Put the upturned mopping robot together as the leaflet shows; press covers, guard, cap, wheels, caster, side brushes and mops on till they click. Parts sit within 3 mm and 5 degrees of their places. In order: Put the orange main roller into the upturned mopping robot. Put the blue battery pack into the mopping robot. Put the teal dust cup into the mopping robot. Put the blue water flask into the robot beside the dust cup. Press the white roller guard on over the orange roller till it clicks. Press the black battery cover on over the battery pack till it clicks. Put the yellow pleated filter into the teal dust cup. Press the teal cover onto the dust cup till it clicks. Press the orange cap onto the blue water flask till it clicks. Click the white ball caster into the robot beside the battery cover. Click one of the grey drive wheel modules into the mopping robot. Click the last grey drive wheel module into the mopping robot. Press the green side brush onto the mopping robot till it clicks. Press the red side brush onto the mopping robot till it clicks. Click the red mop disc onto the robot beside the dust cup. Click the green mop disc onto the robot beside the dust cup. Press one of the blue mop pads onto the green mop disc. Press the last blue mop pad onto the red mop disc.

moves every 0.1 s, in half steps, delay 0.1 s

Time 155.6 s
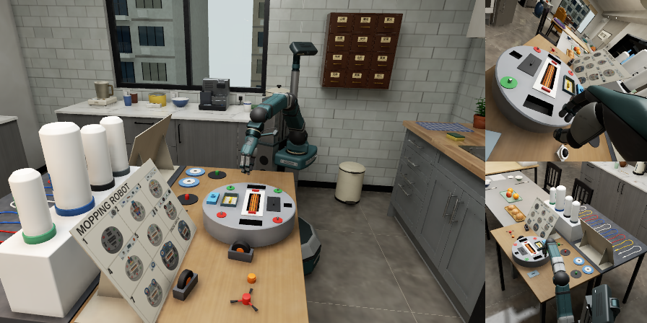C522 R508626542500600499453500412022t515528624i524565625m507566625e561573648

R500500500 B455498528
B458499526
B462499522
B466499520
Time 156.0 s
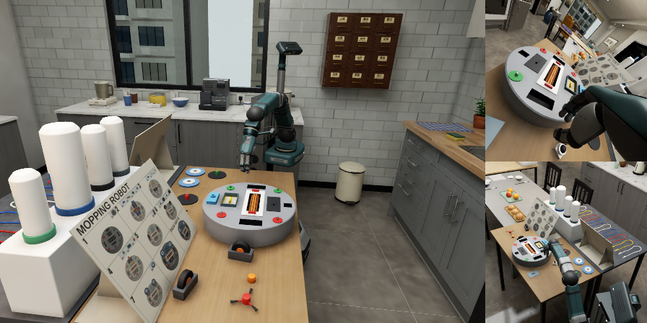C522 R507626547500600500462500408022t515528624i524565625m507566625e549573656

B471499517
R500500500 B475500513
B479500510
B484500509
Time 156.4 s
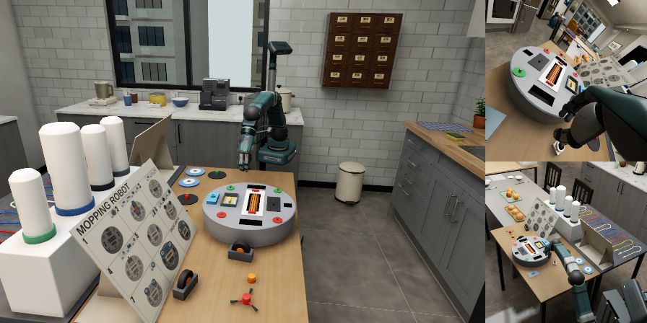C522 R505626549500600500467500406022t515528624i524565625m507566625e541573661

R502500499 B488500508
B493500505
hold
hold
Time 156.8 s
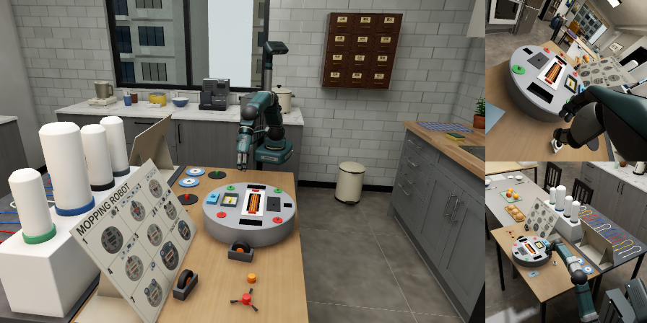C522 R504626550500600500468500405022t515528624i524565625m507566625e537573663

hold
hold
hold
hold
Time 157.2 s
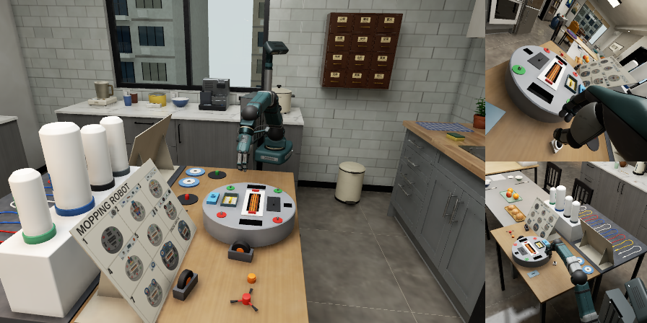C522 R504626550500600500468500405022t515528624i524565625m507566625e537573663

hold
hold
R520500497500496500500
R544500495500494500500
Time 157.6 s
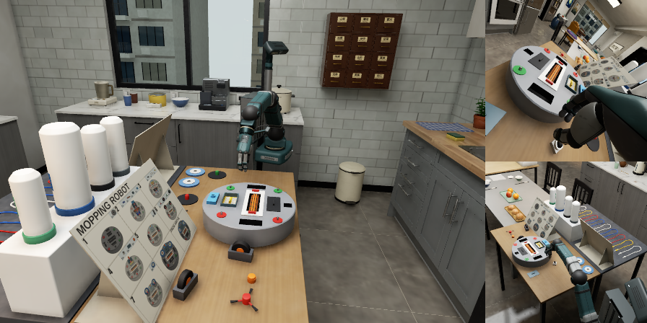C522 R504626550500600500469500405022t515528624i523565625m507566625e537573663

R570502493500490500500
R582506493500486500500
R594514492500484500500
R596522495500484500500
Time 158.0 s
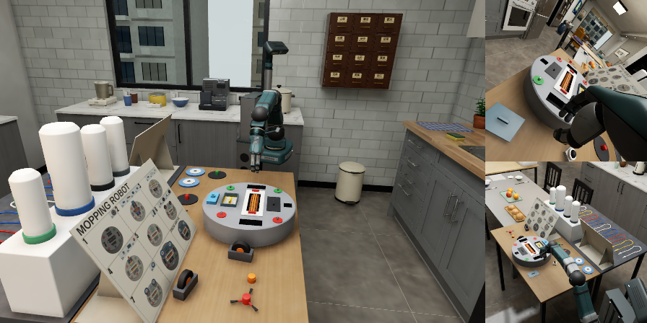C522 R519627548500600500477499403022t515528624i523565625m507566625e542571664

R593536498502486499500
R584550499502488499500
R563564500500490500500
R541568502500494500500
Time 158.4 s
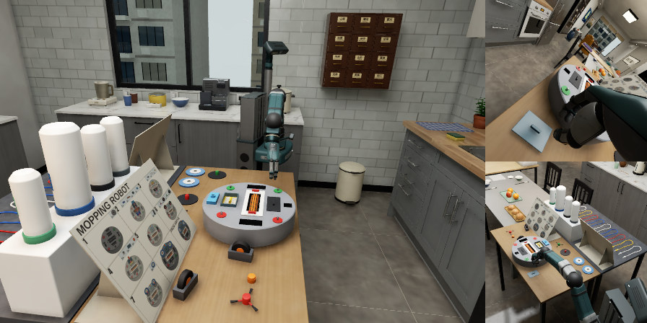C522 R537635548500600500487500401022t515528624i524565625m507566625e548570664

R521558502
R510542500500498500500
R503522500
hold
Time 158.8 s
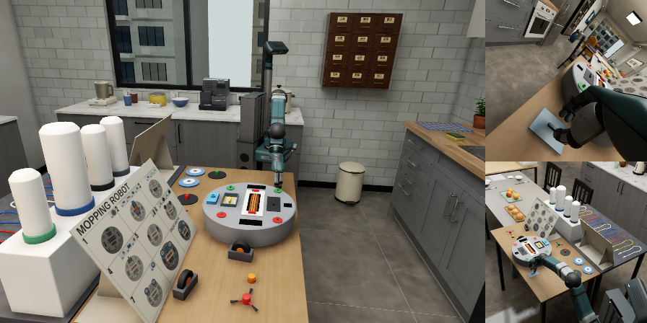C522 R540645548500600500489500401022t515528624i524565625m507566625e550571662

R500500500
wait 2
R499514498
R496530495
R496534495
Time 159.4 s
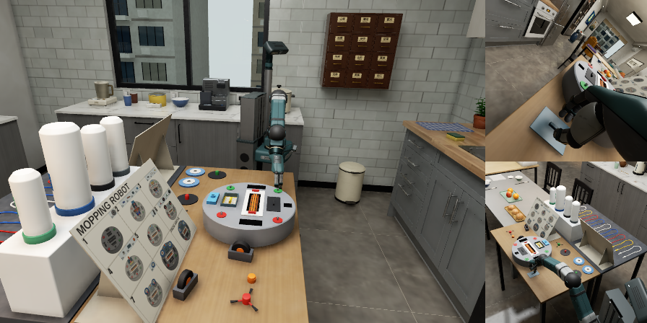C522 R540648548500600500489500401022t515528624i524565625m507566625e550572662

R499524498t501504500i500496500m500496500
R500516503
R500512500t500504500i500495500m500496500
R500506500t500503500i500495500m500496500
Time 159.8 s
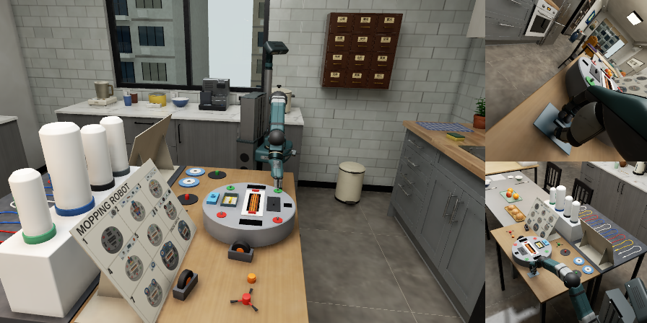C522 R540653548500600500489500401016t515532624i524562625m507562625e549573660

Rt500503500i500495500m500496500
Rt500504500i500495500m500496500
Rt500504500i500494500m500496500
Rt500504500i500494499m500496500
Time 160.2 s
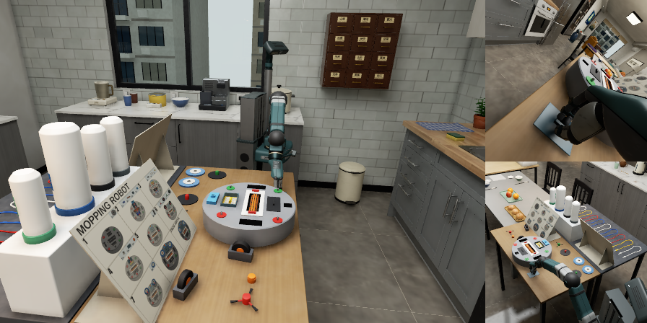C522 R540653547500600500489500401008t515535624i524557626m507558625e549573660

Rt500502500i500494499m500495500
Rt500499500i500498499m500495500
Rt500503499i499498499m500500499
Rt501510497i499496498m499498498
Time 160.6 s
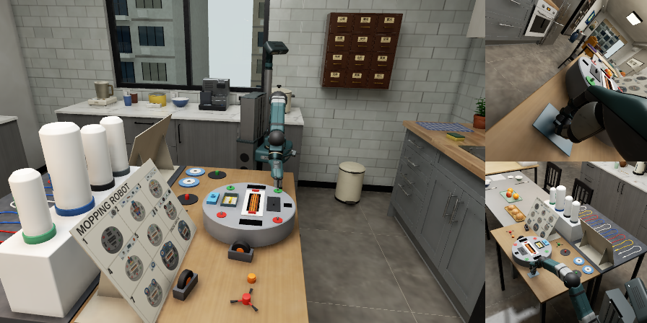C522 R540653547500600500489500401004t515535625i524553625m507553626e549573660

Rt501516495i498493498m499496497
Rt502517494i498492497m499494497
hold
R500500500t502515495
R500482500
R497458500
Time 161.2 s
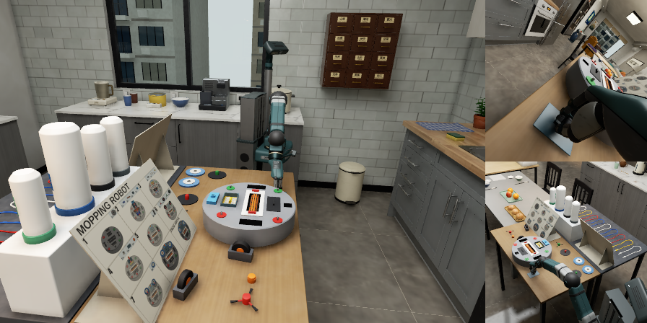C522 R540653548500600500489500401001t515537624i524553625m506554625e549573660

R493430500500502500500
R484414502
R471408502500506500500
R457412502500508500500
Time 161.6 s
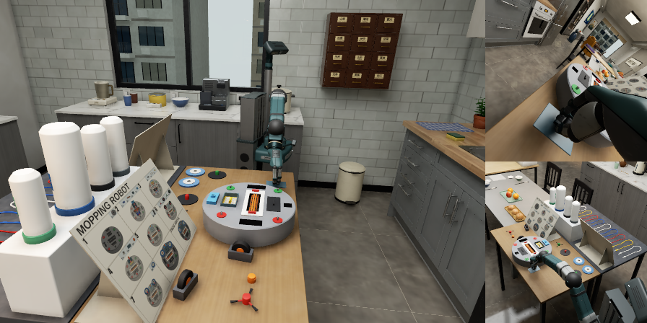C522 R538638548500600500488500401001t515538624i524553625m506554625e549571663

R439426506500510500500
R422440509500512500500
R414460512500514500500
R412476513500514500500
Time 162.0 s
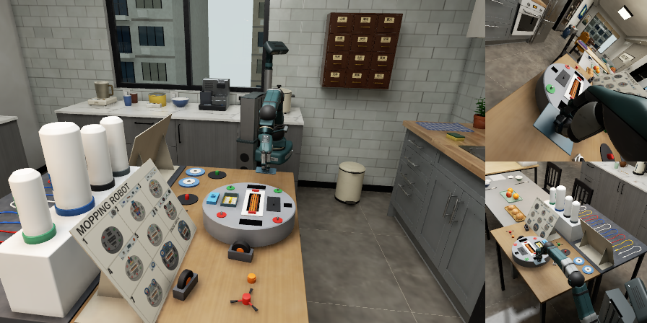C522 R524624549500600500480500402001t515538624i524553625m506554625e546570665

R424488515500512500500
R440494513500510500500
R466500508
R485502504
